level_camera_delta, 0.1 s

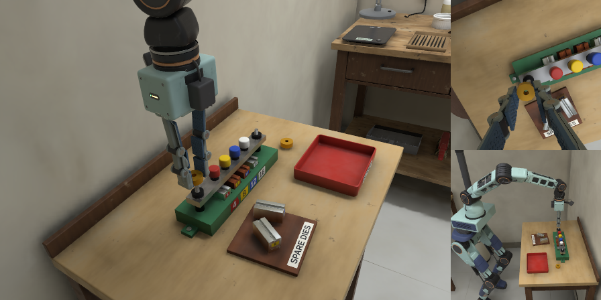R -77 343 457, 0 100 0, 62 0 78, 27. Base. Camera 465, -4 56 83, 100 7 0

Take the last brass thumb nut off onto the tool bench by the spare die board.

R497510467500537500473 B500500500
